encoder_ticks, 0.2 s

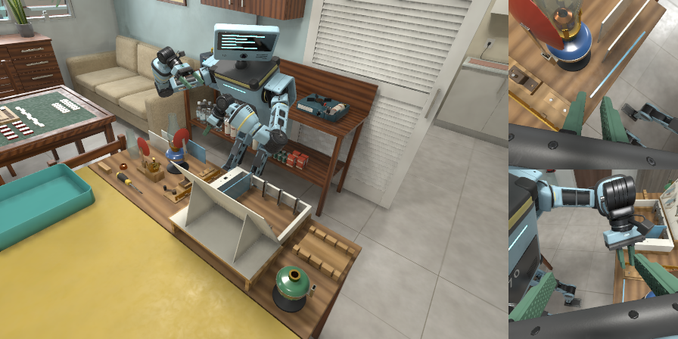R joints 96 31 -30 112 -63 88 -25, 388 -68 409, -20 82 -54, 95 29 9, 110. L joints 90 35 -52 122 -105 92 11, 459 78 210, 23 -43 -88, -90 -44 -3, 22. Torso joints 419. Base. Camera 1348 1047 942, -65 -47 -59, -62 78 7
3146,2405,1701,3327,1334,3052,1767,110,3067,2445,1457,3436,849,3090,2176,22,419,0,0,2048

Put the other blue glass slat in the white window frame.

3145,2405,1702,3327,1334,3052,1767,110,3089,2372,1429,3385,868,3093,2110,22,419,0,0,2048
